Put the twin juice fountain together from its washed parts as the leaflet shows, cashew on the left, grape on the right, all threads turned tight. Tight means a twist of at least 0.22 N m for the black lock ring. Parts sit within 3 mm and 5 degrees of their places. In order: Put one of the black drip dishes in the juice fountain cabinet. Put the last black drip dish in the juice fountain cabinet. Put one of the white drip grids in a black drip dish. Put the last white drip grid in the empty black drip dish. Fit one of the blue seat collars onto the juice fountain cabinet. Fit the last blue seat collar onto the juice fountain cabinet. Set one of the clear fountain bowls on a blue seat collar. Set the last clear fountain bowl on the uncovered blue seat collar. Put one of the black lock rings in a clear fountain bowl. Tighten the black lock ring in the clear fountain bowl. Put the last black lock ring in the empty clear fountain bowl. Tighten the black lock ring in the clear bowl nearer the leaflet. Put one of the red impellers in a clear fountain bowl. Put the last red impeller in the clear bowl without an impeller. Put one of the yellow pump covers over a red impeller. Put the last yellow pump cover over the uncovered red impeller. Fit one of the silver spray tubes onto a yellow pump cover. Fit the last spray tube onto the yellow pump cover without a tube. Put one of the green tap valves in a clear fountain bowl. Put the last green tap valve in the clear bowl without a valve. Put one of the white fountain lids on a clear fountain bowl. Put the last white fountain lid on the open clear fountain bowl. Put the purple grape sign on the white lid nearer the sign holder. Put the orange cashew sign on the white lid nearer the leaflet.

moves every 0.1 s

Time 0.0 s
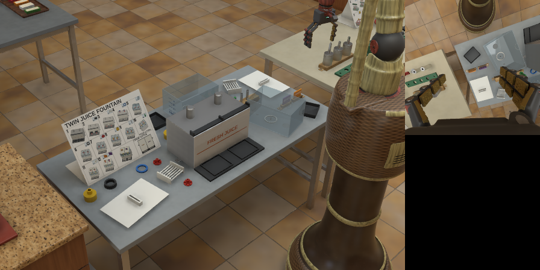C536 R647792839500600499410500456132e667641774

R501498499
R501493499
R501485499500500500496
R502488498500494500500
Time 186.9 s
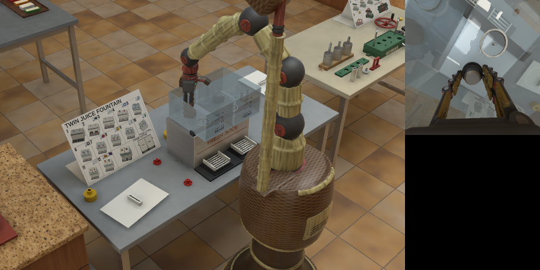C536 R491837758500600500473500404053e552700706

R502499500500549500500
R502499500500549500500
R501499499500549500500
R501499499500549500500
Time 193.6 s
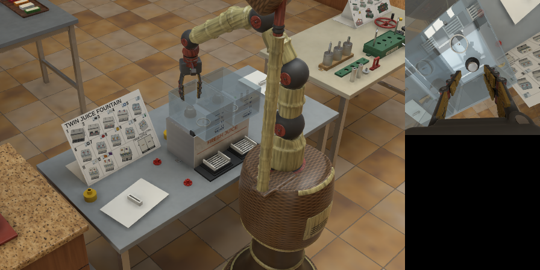C536 R491812758499600500402499479061e560693699

R494439496500499499500
R487446490499497499471
R472468479499495499500
R457492469500492500500
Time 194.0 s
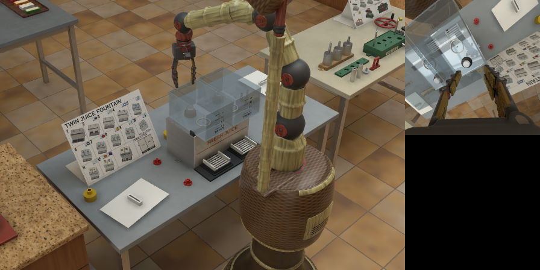C536 R482794752500600500404500473059e563689694

R450509464500491500500
R451516464499491501500
R461528470499493501500
R471541477499495501500
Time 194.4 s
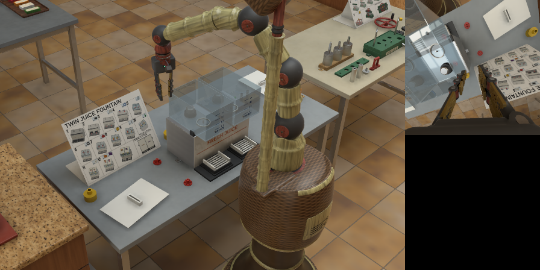C536 R462804738501600500407501462032e551694694

R482552485499496501500
R489559491
R493562494500498502500
R493563493
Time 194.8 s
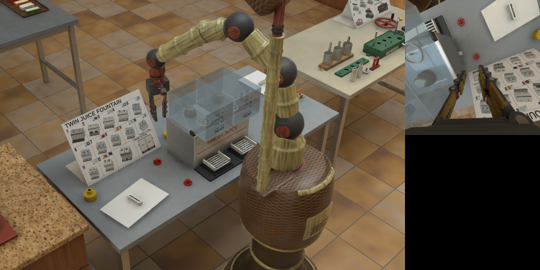C536 R457829734501600500409500459032e539701697

R493562493500498501500
R493562493
R494562494500499501500
R495561495500499502500
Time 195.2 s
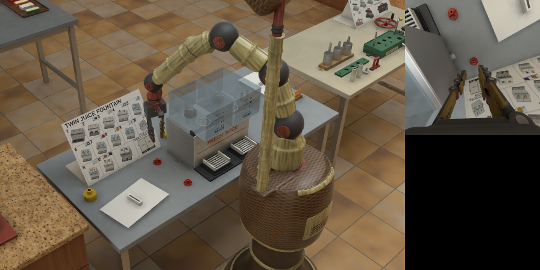C536 R453856731501600500410501457032e526713701

R497554496
R500546497500499501500
R500533499
R501522499
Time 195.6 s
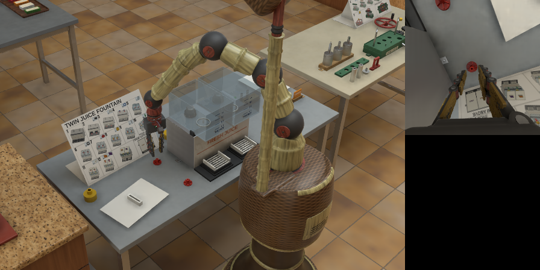C536 R452874731500600500410500456032e516725704

R502510500
R502502500
hold
hold
hold
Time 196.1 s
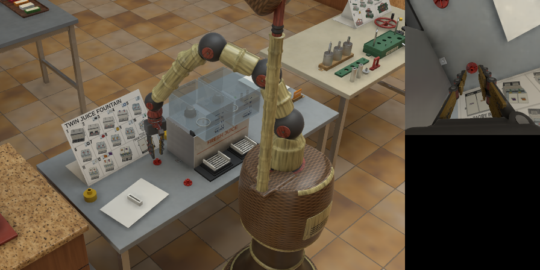C536 R452876731500600500410500456032e516726705

R501499500
hold
hold
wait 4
R502503500
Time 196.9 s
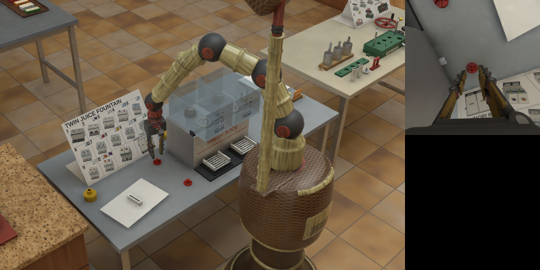C536 R452876731500600500410500456032e515726705

R502509501
R502515501501499500500
R502516501
R502513500
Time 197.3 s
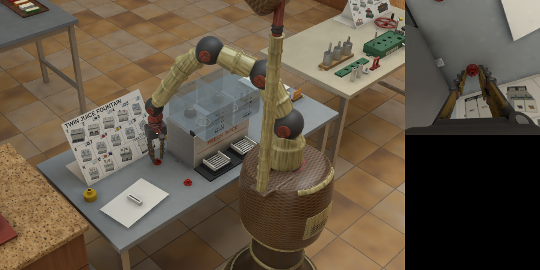C536 R453883731500600500410500455032e513730706

R502508500500500501500
R502504500
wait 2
R501498500500500500475
hold
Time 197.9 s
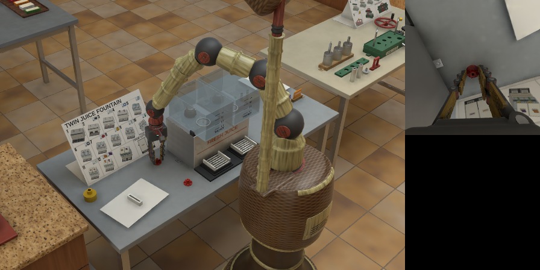C536 R453885731500600500411500455032e512732706

hold
hold
hold
hold
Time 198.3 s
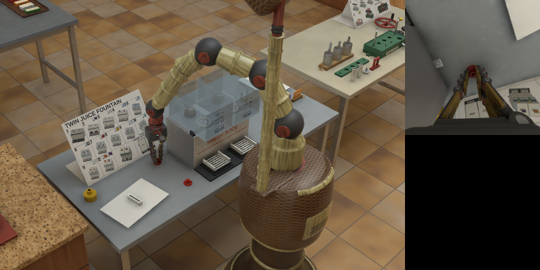C536 R453885731500600500411500455013e512732706

hold
hold
hold
hold
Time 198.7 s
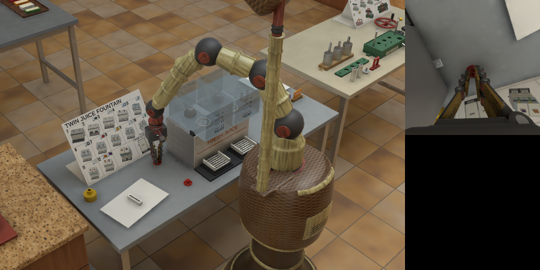C536 R453885731500600500411500455012e512732706

R501487499
R501475500
R502458501
R505446502500501500500
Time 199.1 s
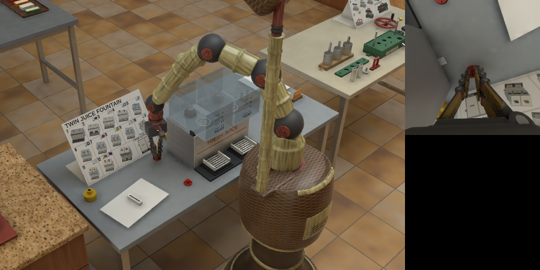C536 R453876731499600501411500455012e516726705

R508438503
R510436504499502499500
R512435505499503499500
R513435506
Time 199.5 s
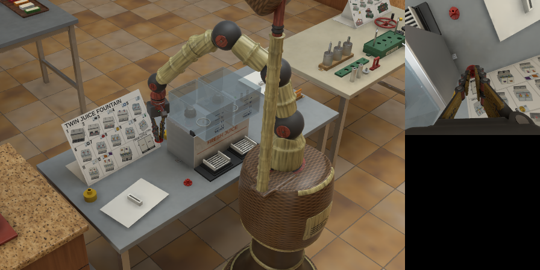C536 R457850733499600500409499458012e530710701

R514436506500502499500
R514436506500503499500
R514436506500503499500
R515435507500503499500
